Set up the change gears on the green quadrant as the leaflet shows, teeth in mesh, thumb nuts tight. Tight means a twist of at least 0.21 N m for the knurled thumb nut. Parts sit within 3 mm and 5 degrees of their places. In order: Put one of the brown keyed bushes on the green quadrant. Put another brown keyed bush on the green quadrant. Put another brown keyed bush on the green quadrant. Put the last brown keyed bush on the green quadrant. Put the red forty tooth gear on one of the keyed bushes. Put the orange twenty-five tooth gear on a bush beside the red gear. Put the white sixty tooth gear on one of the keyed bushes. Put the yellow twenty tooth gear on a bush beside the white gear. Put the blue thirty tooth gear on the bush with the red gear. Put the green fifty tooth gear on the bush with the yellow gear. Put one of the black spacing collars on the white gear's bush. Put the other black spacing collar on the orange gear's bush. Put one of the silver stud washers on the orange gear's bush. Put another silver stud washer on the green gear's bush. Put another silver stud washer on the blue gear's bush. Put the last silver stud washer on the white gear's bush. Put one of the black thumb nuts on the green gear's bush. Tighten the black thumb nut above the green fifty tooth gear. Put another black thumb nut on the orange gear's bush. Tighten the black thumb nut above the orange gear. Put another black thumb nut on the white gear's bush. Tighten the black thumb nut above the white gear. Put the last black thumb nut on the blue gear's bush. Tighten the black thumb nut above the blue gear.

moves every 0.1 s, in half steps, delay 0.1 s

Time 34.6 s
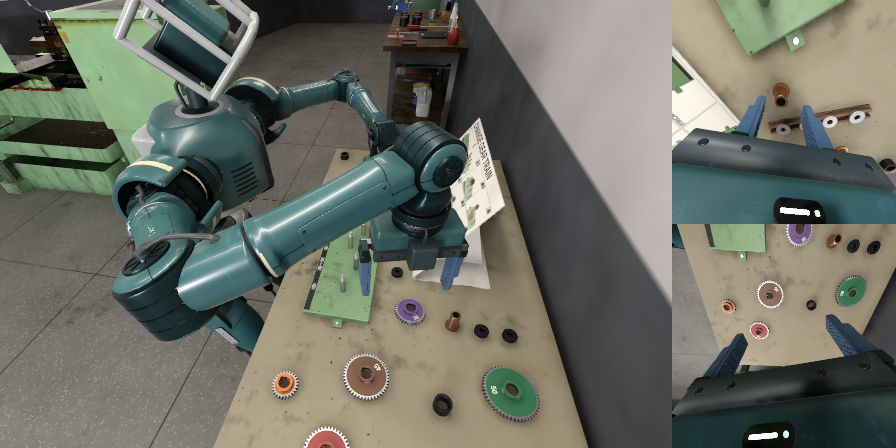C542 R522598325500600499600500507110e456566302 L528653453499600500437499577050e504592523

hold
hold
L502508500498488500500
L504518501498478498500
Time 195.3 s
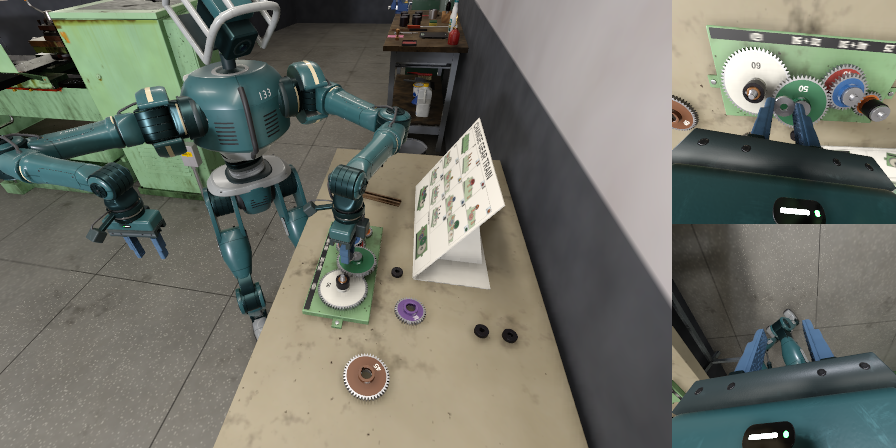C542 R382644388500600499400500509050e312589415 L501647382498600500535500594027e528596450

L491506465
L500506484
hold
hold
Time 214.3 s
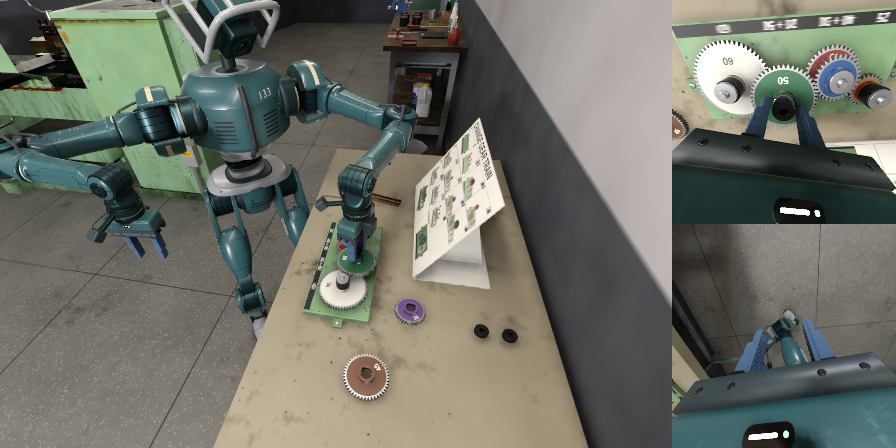C542 R382644389500600499400500509050e312589415 L508651394499600499527501596036e540598462

L500500500501384502500
L498500501501384502500
L498500501500398500464e501498502
L500500500500482500500
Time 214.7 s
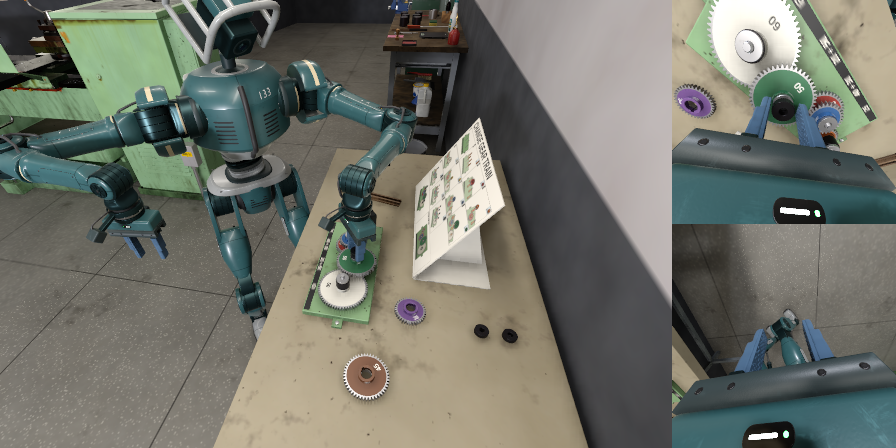C542 R382644389500600499400500509050e312589415 L508651394499600499443500582036e540599462

L500500500500570500500
L497500503500610500500
L498500501500618500500
L498500501500618500500
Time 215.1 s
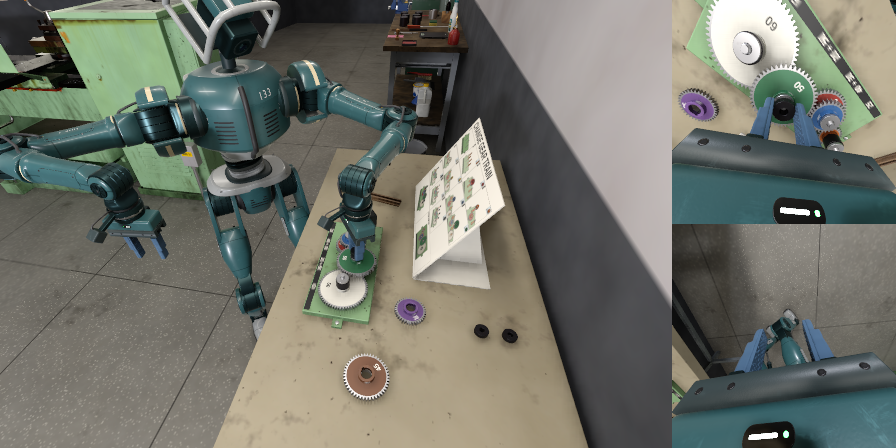C542 R383644388500600499400500509050e312589415 L508651394499600499488501599028e540598462

L498500501499618498500
L497500500499616498500
L497500500500618500500
L497500500500618500500
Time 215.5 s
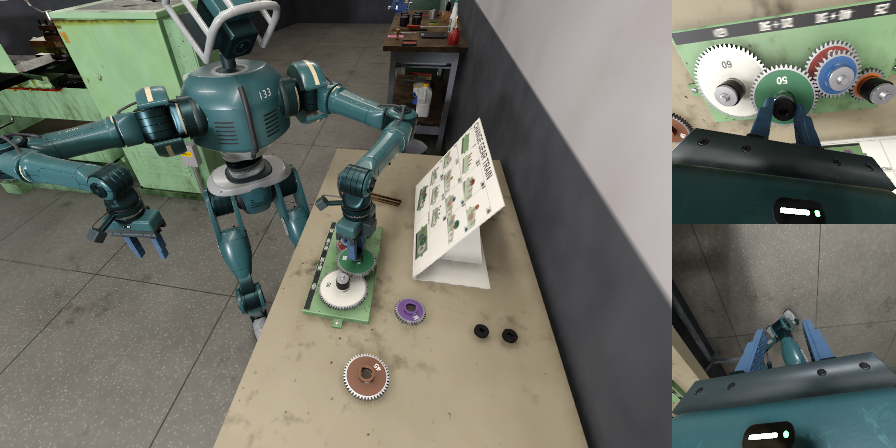C542 R382644389500600499400500509050e312589415 L508651394499600499570501572028e540597462

L497500500500616500500
L497498500500616500500
L497498500499618498500
L497498500499618498500
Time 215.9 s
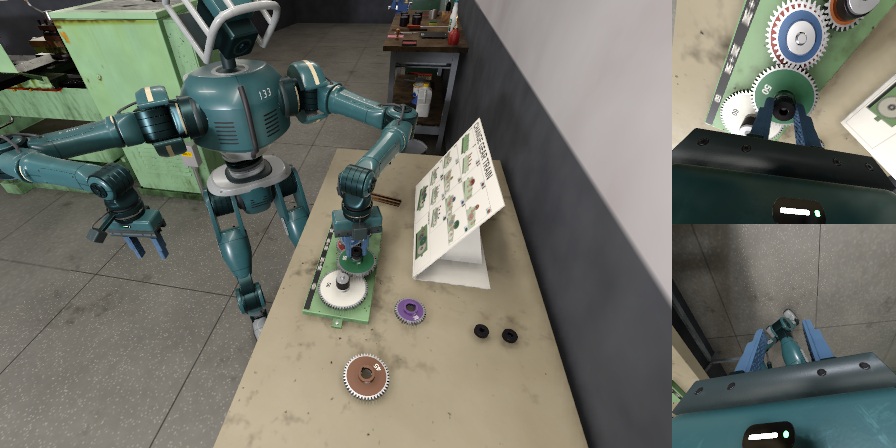C542 R383644388500600499400500509050e312589415 L508652394499600499600501492028e540597462

L497498500500618500500
L496498498500618500500
L496498498499616498500
L494498500500616500500
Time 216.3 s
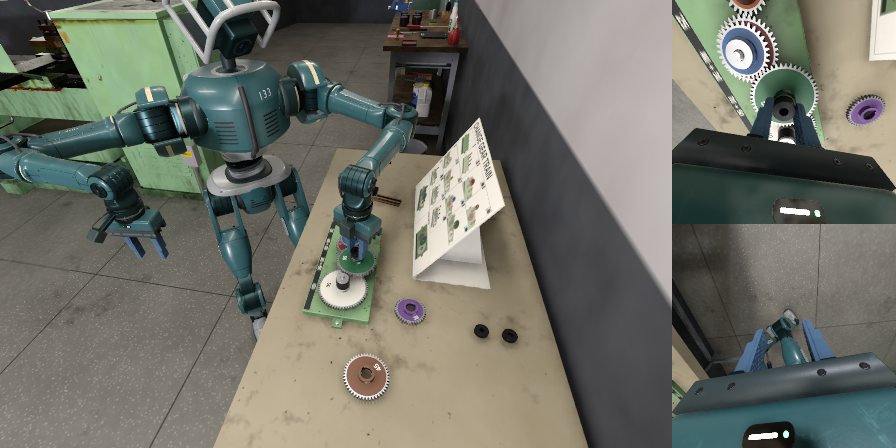C542 R383644389500600499400500509050e312589415 L508652394499600499556500417028e540596462

L494498500500618500500
L496498501498618501500
L496498501498618501500
L496498501500616500500
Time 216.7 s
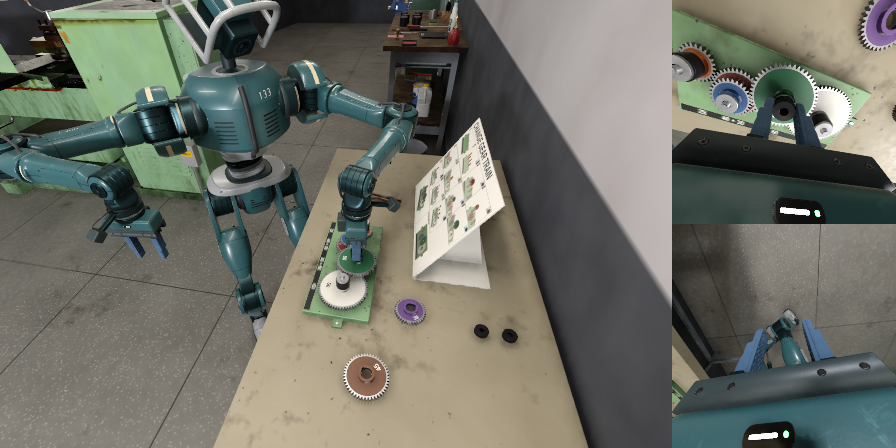C542 R383644388500600499400500509050e312589415 L508652394499600499471499404028e540596462

L496498501500616500500
L496498501500618500500
L496498501500618500500
L496498501500616500500
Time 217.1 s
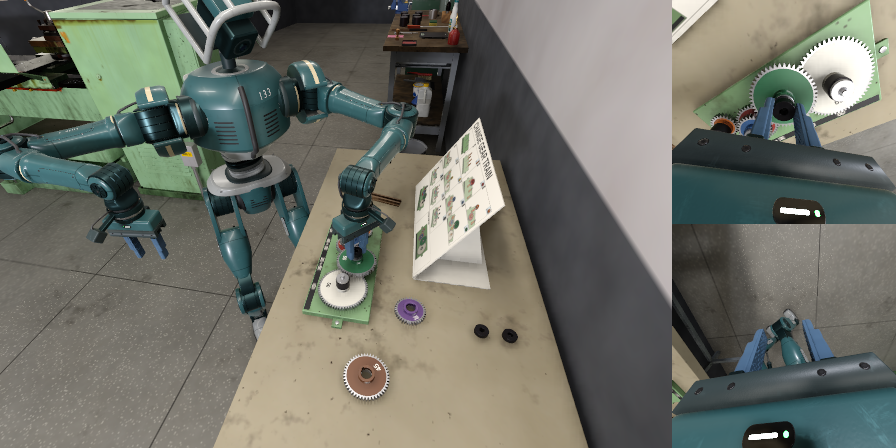C542 R383644388500600499400500509050e312589415 L508652393499600499408499461028e540596462

L496498501500608500500
L497498503500568500500
L497498503500524500500
hold
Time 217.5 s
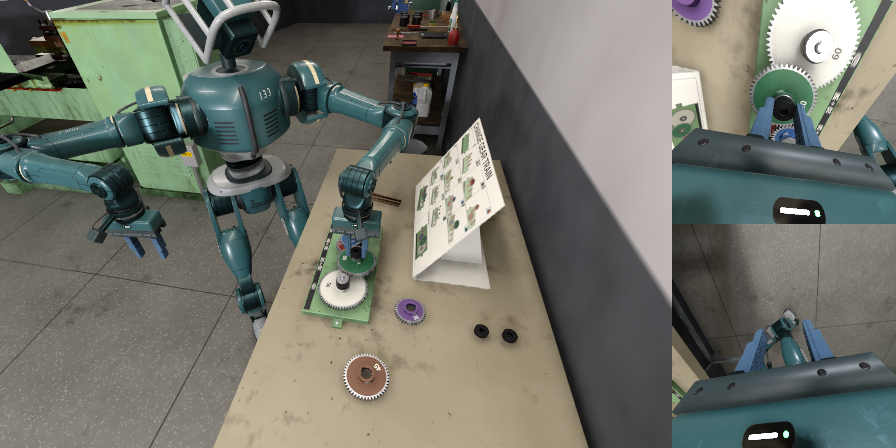C542 R382644388500600499400500509050e312589415 L508652393498600499403499523028e540595462

hold
L497498503500452500510
L497498503500402500508e500496500
L497498503501384502500
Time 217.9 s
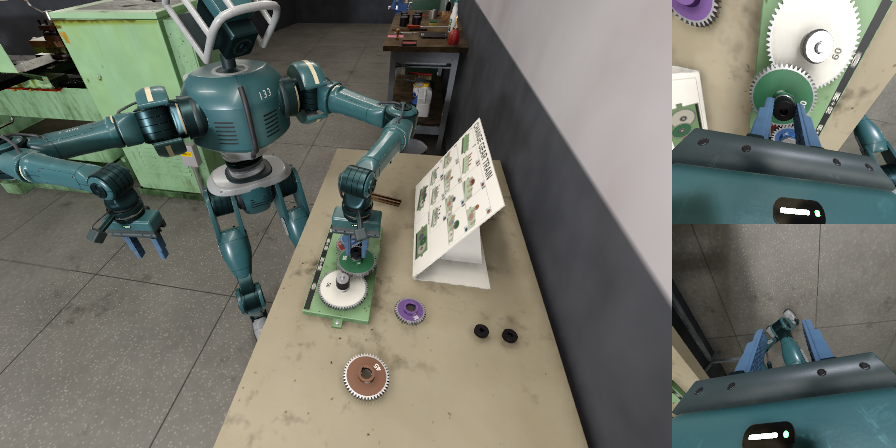C542 R382644388500600499400500509050e312588415 L508652394499600499400499499033e540595462

L500500500501382502500
L502500499501382502500
L500500500500384500500
L500500500500384500500
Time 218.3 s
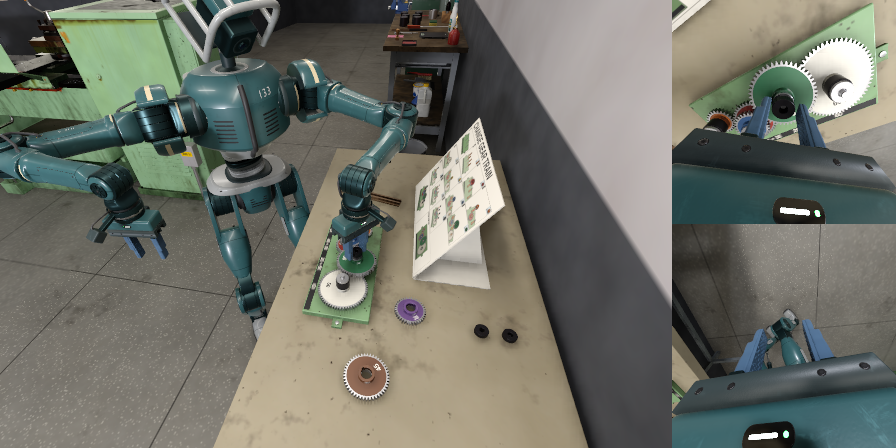C542 R382644388500600499400500509050e312588415 L508651394498600499438498422036e540596462

L500500500501384502500e499496496
L500500500501384502500
L500498500500384500500
L500498500500384500500
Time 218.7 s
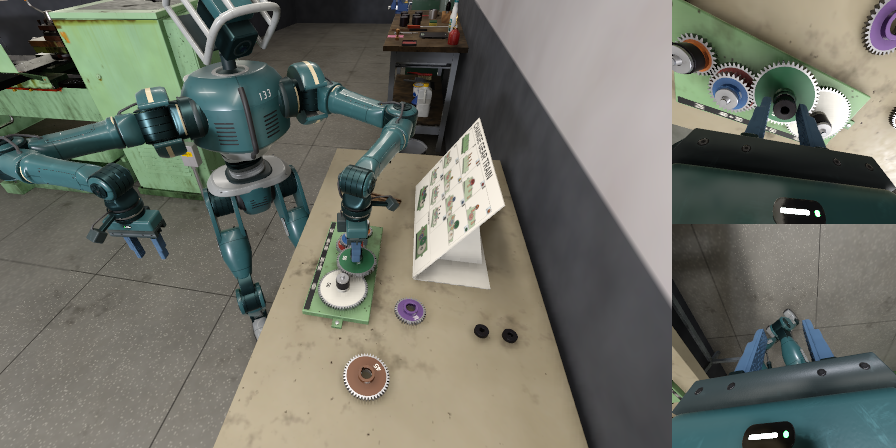C542 R382644388500600499400501509050e312589415 L508651394498600499521500402036e540595462

L500502500501384502500
L500500500501384502500
L500500500500382500500
L500500500500382500500
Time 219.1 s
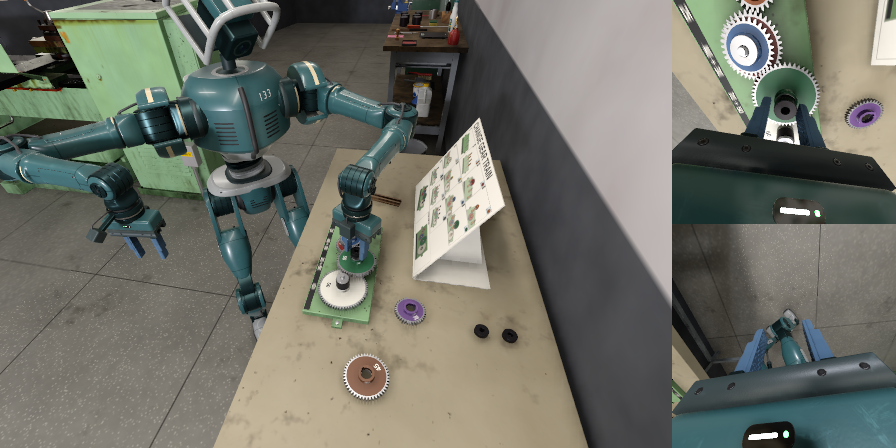C542 R382644388500600499400500509050e312589415 L508651394498600499589501455036e540596462

L500500500501384502500
L500500500501384502500
L500500500500384500500
L500500500502384499500e499494498
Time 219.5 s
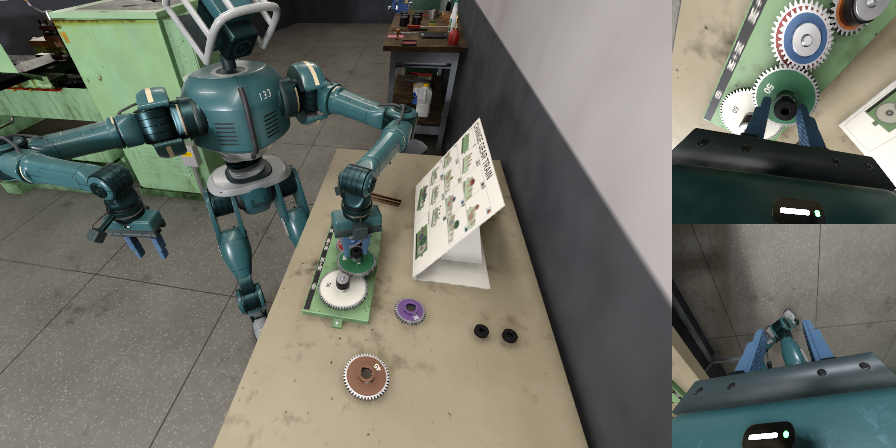C542 R382644389500600499400500509050e312589415 L508651394498600499591502540036e540597462

L500500500501384502500
L500500500501384502500
L501502502501384502500
L500500500500384500500
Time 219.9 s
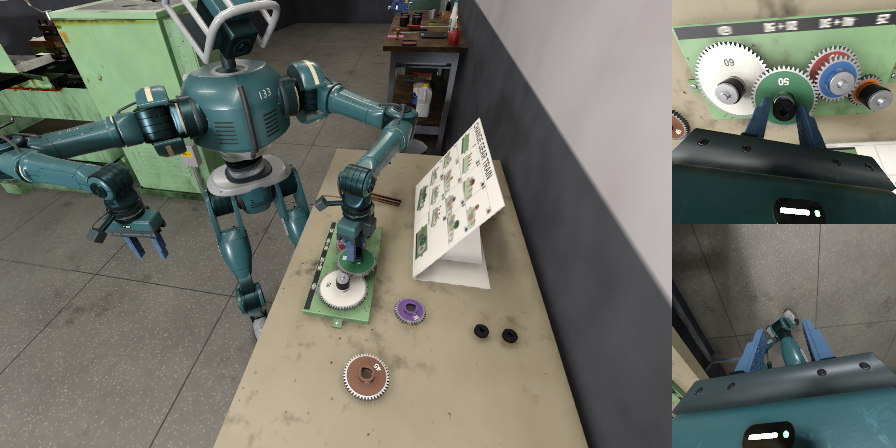C542 R382644389500600499400500509050e312589415 L508651394498600499527501596036e540597462

L500500500502384499500
L497500500501384502500
L497502500501400502464
L500502500500482500500
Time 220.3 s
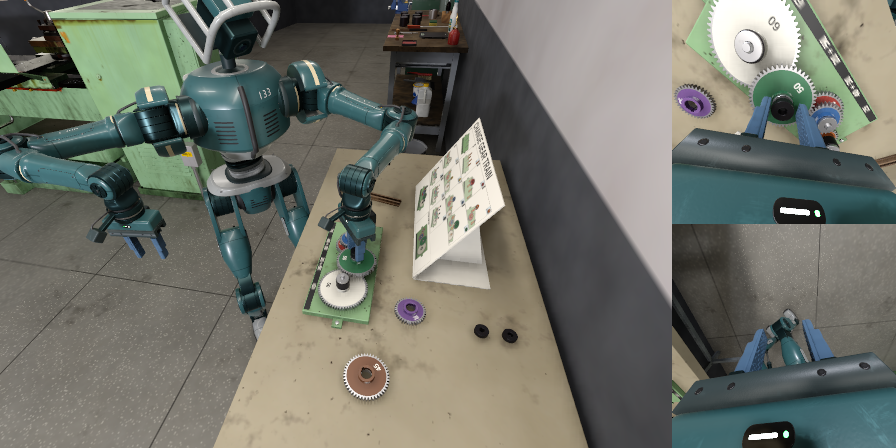C542 R382644389500600499400500509050e312589415 L507651394498600499444500583036e540599462

L500500500500570500500
L497500503500610500500
L497500503499618498500
L497500503499620498500
